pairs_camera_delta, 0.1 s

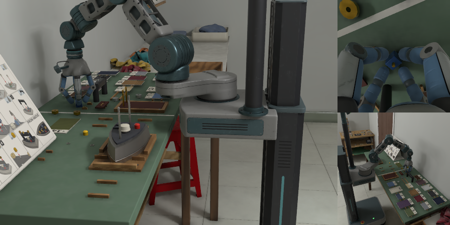R -346 -52 1697, 1 95 30, -26 -29 92, 31, tips 0 -25 157, 25 0 158, 0 25 157, -25 0 158. Base. Camera 493, -2 -95 -31

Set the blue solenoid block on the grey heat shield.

position x=+0 y=+5 z=+2 rotation rx=+0.0 ry=+0.0 rz=+0.1 grip=+1 index index_x=+0 index_y=+0 index_z=+0 middle middle_x=+0 middle_y=+0 middle_z=+0 ring ring_x=+0 ring_y=+0 ring_z=+0 | base forward=+0 left=+0 turn_left=+0.0
